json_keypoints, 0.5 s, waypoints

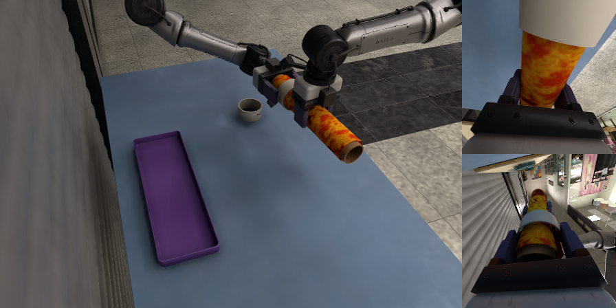R 261 183 162, 68 73 0, -73 68 0, 70. L 339 262 161, 0 0 -100, -73 68 0, 54. Camera 1074 342 706, -68 -26 -68, -36 93 0
{"right": {"points": [179.6, 95.0, 161.9, 294.4, 152.2, 162.0, 228.1, 213.7, 162.2]}, "left": {"points": [339.1, 262.5, 281.1, 311.9, 287.0, 161.1, 365.9, 237.1, 161.2]}}

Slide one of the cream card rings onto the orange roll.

{"right": {"points": [183.4, 99.4, 161.8, 304.8, 150.4, 161.2, 225.4, 224.2, 161.6]}, "left": {"points": [338.2, 262.1, 281.4, 312.7, 286.0, 161.2, 364.7, 237.9, 161.5]}}
